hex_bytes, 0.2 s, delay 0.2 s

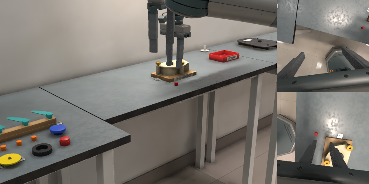R 143 411 1517, 0 100 0, -65 0 76, 44. L 74 262 1216, 0 100 0, 44 0 90, 128. Camera 491, 0 33 94, 100 1 0

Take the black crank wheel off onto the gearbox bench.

75D906856800800800A83800800800800800800000
